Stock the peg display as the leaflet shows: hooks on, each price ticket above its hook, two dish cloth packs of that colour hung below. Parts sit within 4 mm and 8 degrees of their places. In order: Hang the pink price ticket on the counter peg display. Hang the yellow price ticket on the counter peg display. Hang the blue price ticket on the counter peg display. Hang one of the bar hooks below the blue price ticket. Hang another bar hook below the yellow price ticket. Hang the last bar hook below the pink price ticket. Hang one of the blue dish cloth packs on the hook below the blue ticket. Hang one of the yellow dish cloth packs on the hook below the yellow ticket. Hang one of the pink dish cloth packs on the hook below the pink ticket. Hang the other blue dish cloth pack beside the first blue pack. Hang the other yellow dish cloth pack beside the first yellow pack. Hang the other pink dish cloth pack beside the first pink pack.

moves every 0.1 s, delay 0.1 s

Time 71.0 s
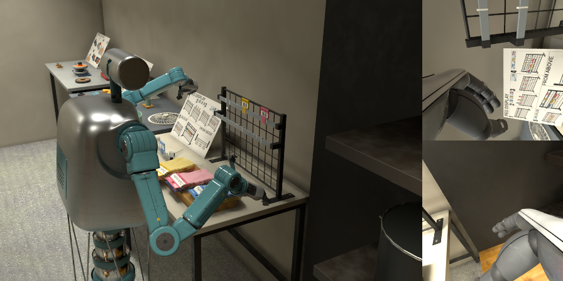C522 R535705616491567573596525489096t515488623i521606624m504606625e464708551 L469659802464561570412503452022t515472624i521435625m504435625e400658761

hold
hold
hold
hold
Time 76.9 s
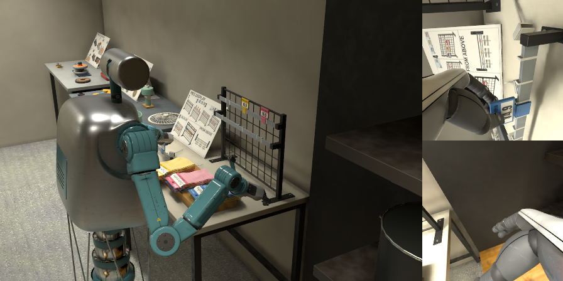C522 R536705615491567574596525490096t515488623i521606624m504606625e464707550 L438732812468561572410504458000t515461624i522447625m504446624e369667756

L500479500
L500474500
L506469498
L517463493
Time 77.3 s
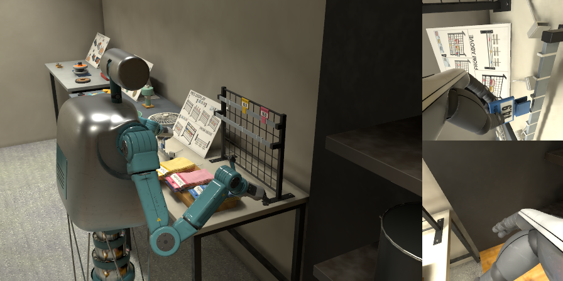C522 R536705615491567574596525490096t515488623i521606624m504606625e464707550 L438723812469561572410504458000t515461624i522447625m504446624e367662757

L527460489
L535461486
L538462485
L539463484
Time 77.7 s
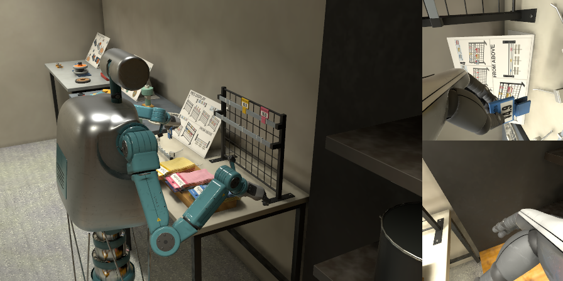C522 R536705615491567574596525489096t515488623i521606624m504606625e464707550 L450707807468561572410504458000t515461624i522447625m504446624e371661759

L539463484t502489496m501505498
L539463484e542510501
L539463485e545507499
L539463485e547502498
